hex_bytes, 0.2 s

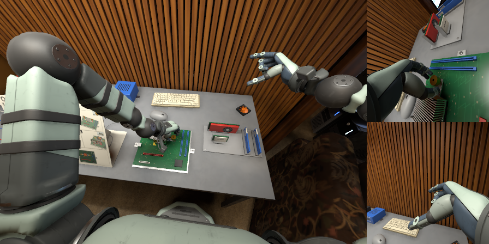R 209 262 384, -78 51 36, 21 -33 92, 59, tips 13 -9 103, 13 88 104, 5 37 62, -9 34 56. L -51 587 336, 1 100 4, -72 4 -70, 32, tips 13 -17 104, 20 -62 105, 5 -62 105, -8 -34 55. Base. Head 7 54. Camera 650, 0 81 58, 100 0 0

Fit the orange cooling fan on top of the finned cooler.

67B83586879C78D8B54238008008008008008008008008008008008007ED7EF70A80080080099F800800800800800800800800800800800800800800800800800
